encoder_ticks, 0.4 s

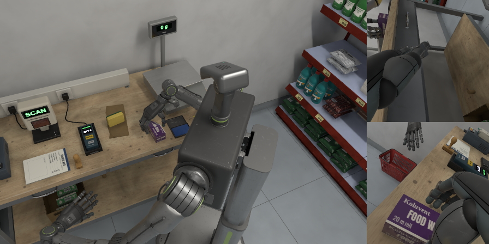R joints 2 29 129 59 -94 -17, 426 -264 954, -10 9 -99, 64 77 0, 86, tips 18 4 148, 25 107 149, 5 108 149, -15 109 145, -32 109 129. L joints 23 21 57 81 -83 -149, 640 262 779, 54 -43 -72, 53 84 -10, 36, tips 66 -123 89, 32 -171 115, 5 -183 121, -21 -173 116, -47 -146 102. Torso joints 851. Camera -30 691 2230, 19 -63 -76, -94 -35 5
2076,2380,3518,2718,983,1853,86,18,4,148,25,107,149,5,108,149,-15,109,145,-32,109,129,2311,2288,2697,2964,1101,353,36,66,-123,89,32,-171,115,5,-183,121,-21,-173,116,-47,-146,102,851

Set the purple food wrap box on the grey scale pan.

2063,2363,3502,2701,992,1824,86,18,4,148,25,107,149,5,108,149,-15,108,145,-33,111,129,2312,2288,2697,2964,1101,353,36,66,-123,90,32,-171,115,5,-183,121,-21,-173,116,-47,-146,102,851
